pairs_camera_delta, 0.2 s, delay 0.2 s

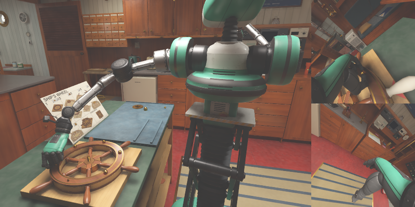R 551 -388 1314, 2 94 33, 43 -31 85, 96, tips 15 -12 123, 21 106 124, 4 106 125, -13 107 122, -28 104 102. L -411 257 757, 3 96 29, 23 -28 93, 4, tips 18 -33 106, 18 -59 108, 7 -45 63, -10 -43 56, -22 -42 51. Base. Camera 558, -2 -94 -34

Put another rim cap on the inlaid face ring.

R: position x=+0 y=+0 z=+0 | L: position x=+0 y=+0 z=+0 grip=+6 thumb thumb_x=-1 thumb_y=+3 thumb_z=+0 index index_x=-1 index_y=-4 index_z=+0 middle middle_x=+0 middle_y=+0 middle_z=+0 ring ring_x=+0 ring_y=+0 ring_z=+0 little little_x=+1 little_y=+0 little_z=+0 | base forward=+0 left=+0 turn_left=+0.0
